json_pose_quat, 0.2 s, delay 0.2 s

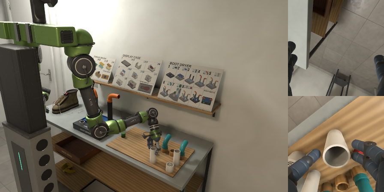R 408 -477 903, 1 4 -100, 51 86 4, 52, tips 0 -35 146, 12 34 147, -12 34 146. L 230 477 927, 21 38 -90, -94 -18 -29, 126, tips 0 75 145, 12 -74 147, -12 -74 147. Base. Camera -609 -1021 1700, 80 50 -35, 54 -84 4
{"right": {"position": [0.408, -0.477, 0.903], "rotation": [0.002, 0.266, 0.964, 0.021], "gripper": 0.052, "thumb": [0.000, -0.035, 0.146], "index": [0.012, 0.034, 0.147], "middle": [-0.012, 0.034, 0.146]}, "left": {"position": [0.230, 0.477, 0.927], "rotation": [0.220, -0.768, 0.600, 0.037], "gripper": 0.126, "thumb": [0.000, 0.075, 0.145], "index": [0.012, -0.074, 0.147], "middle": [-0.012, -0.074, 0.147]}, "base": [0.000, 0.000, 0.000]}

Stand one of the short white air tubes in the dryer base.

{"right": {"position": [0.409, -0.476, 0.896], "rotation": [0.002, 0.265, 0.964, 0.021], "thumb": [0.000, -0.034, 0.145]}}
